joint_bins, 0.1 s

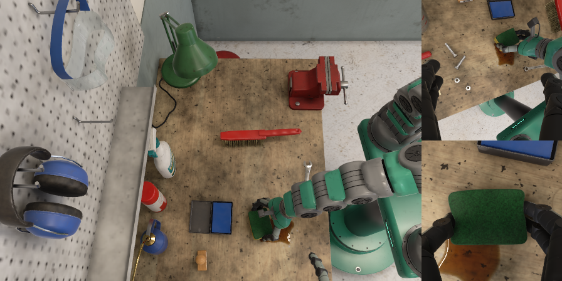R joints -19 6 -26 28 65 11 80, 584 70 923, 48 6 -88, 12 -99 0, 79, tips 0 -52 145, 12 44 147, -12 44 147. L joints 6 1 17 21 -5 27 56, 524 271 1163, 27 -44 -85, -44 -85 30, 126, tips 0 75 145, 12 -74 147, -12 -74 147. Camera 669 245 2079, 4 -39 -92, -99 9 -8

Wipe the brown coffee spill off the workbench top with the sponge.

121 127 125 130 136 129 126 129 128 129 129 128 127 128 128 128 128 128 128 128 128 128 128 128 255 128 128 128 128 128 128 128 128 128
